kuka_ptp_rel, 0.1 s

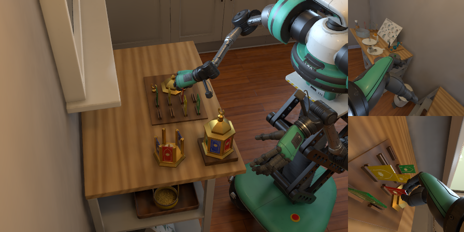R joints -3 60 -17 117 2 -86 46, 387 -451 92, -22 -55 -81, 93 -36 -1, 0, tips 15 38 124, 23 54 125, 6 52 126, -10 40 65, -21 39 58. L joints 24 12 4 133 12 -88 70, 534 217 392, 59 -56 -58, -70 -71 -3, 96, tips 15 12 123, 21 -106 124, 4 -106 125, -13 -107 122, -28 -104 102. Torso joints 276. Base. Camera 1137 772 1298, -36 -62 -70, -86 50 -1

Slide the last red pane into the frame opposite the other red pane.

R: PTP_REL {A1 -0.19, A2 0.81, A3 1.05, A4 1.19, A5 1.10, A6 -0.90, A7 -0.38}
R: SET_ring({ring_x 0.0, ring_y 0.0, ring_z -1.1})
R: SET_little({little_x 0.6, little_y 0.0, little_z -1.2})
